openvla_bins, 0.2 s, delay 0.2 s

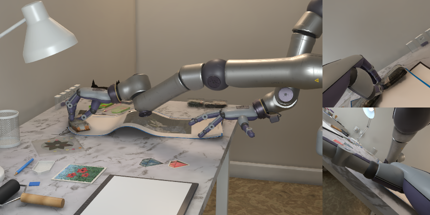R 185 108 1713, -44 86 27, -89 -44 -6, 106, tips 134 1 35, 28 115 137, 6 158 122, -21 151 116. L -293 30 1832, -57 78 26, 82 57 11, 11, tips 18 -34 137, 23 -61 138, 5 -62 138, -12 -56 134. Camera 1284, 0 -96 -26

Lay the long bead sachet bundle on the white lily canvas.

129 129 129 128 128 128 255 128 128 128 128 128 128 128 128 128 128 128 128 128 128 128 128 128 128 20 128 128 128 128 128 128 128 128 128 128 128 128
